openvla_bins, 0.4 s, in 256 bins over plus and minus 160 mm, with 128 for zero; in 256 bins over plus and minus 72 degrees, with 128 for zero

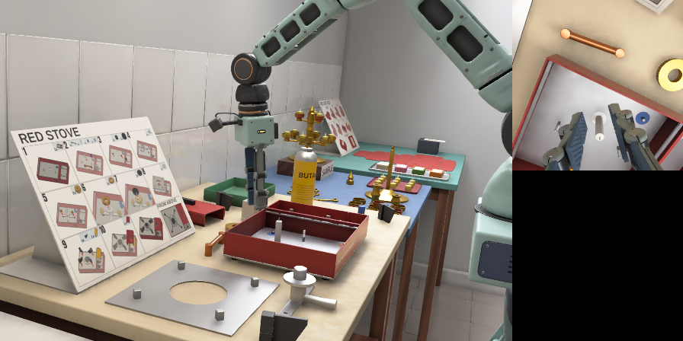R 1 59 1218, 4 98 21, -34 -19 92, 32. Base. Camera 1236, 8 -98 -19

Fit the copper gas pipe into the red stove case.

77 130 122 124 83 105 59 128 128 128
